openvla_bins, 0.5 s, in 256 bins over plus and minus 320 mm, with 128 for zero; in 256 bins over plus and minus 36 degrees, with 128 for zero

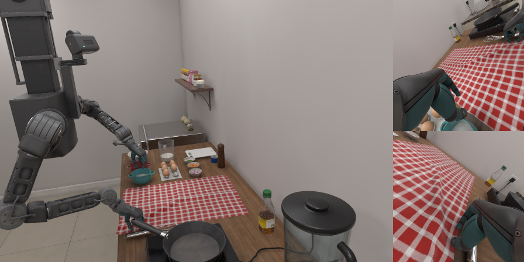R -285 456 1318, 4 95 30, 98 -9 15, 11, tips 15 28 124, 15 64 125, 6 44 74, -10 40 66. L -340 211 1675, 5 96 29, -92 -6 38, 19, tips 15 -23 124, 15 -70 126, 6 -44 74, -10 -40 66. Base. Camera 827, -5 -95 -30

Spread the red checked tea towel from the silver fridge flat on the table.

130 128 127 128 128 128 41 128 129 129 128 128 128 128 128 128 128 128 128 128 128 128 128 128 128 51 128 128 128 128 128 128 128 128 128 128 128 128 128 128 128
